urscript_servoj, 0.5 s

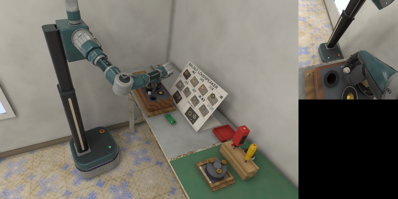R joints 30 67 -34 90 105 -103 -111, 388 -347 118, -1 1 -100, -61 80 1, 23, tips 14 27 124, 24 63 126, 6 66 125, -11 43 56, -22 41 51. Torso joints 771. Base. Camera -160 -1270 898, 40 68 -62, 87 -49 3
servoj([0.5252, 1.1640, -0.6005, 1.5722, 1.8276, -1.7941, -1.9353])
rq_move(194)
set_thumb([0.014, 0.027, 0.124])
set_index([0.024, 0.063, 0.126])
set_middle([0.006, 0.066, 0.125])
set_ring([-0.011, 0.043, 0.056])
set_little([-0.022, 0.041, 0.051])
set_torso([0.771])
set_base([0.000, 0.000, 0.0000])

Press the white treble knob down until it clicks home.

rq_move(175)
set_thumb([0.014, 0.024, 0.124])
set_index([0.024, 0.069, 0.126])
set_middle([0.006, 0.069, 0.125])
set_ring([-0.010, 0.041, 0.065])
set_little([-0.022, 0.040, 0.058])
set_base([0.000, 0.000, 0.0001])
